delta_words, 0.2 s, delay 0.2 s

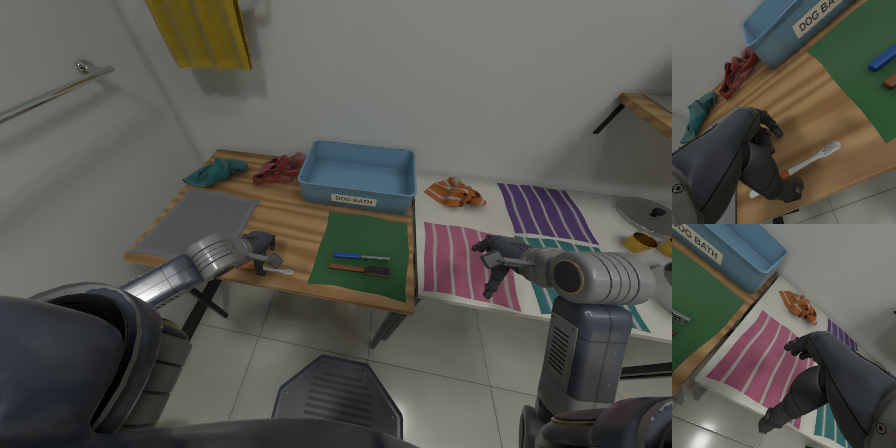R 341 475 238, 0 100 0, 20 0 98, 96, tips 15 -12 123, 21 106 124, 4 106 125, -13 107 122, -28 104 102. L -196 574 319, 0 100 0, -15 0 -99, 43, tips 15 -6 122, 15 -84 119, 6 -44 74, -10 -41 66, -22 -39 60. Base. Head 10 52. Camera 618, 0 79 62, 100 0 0

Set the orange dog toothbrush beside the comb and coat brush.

R right 0 L left 23 down 5 near 3 tipaway 0 close 16t501487484i502511489m500500500r500500500l500500500 B500500500 E501499
